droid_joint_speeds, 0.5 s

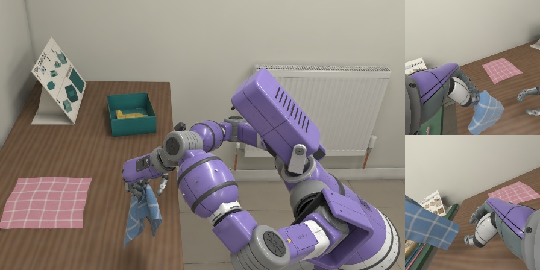R joints 80 63 -42 124 62 -37 88, 545 -96 157, 12 88 -45, 99 -14 1, 34, tips 15 22 124, 21 71 126, 4 71 125, -13 72 121. L joints 153 42 -82 96 91 -78 65, 571 82 328, 1 -35 -94, -100 -1 0, 0, tips 18 -37 124, 22 -51 126, 8 -48 125, -13 -47 122. Torso joints 276. Base. Camera 520 969 1051, -10 -84 -54, -99 8 6

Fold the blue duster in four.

[-0.38, -0.03, 0.18, 0.09, -0.33, 0.34, 0.35, 0.65, 0.000, 0.000, 0.000, 0.000, 0.000, 0.000, 0.000, 0.000, 0.000, 0.000, 0.000, 0.000, -0.02, -0.02, 0.18, -0.05, 0.04, -0.08, 0.04, 1.00, 0.000, 0.000, 0.000, 0.000, 0.000, 0.000, 0.000, 0.000, 0.000, 0.000, 0.000, 0.000, -0.002, 0.000, 0.000, 0.000]
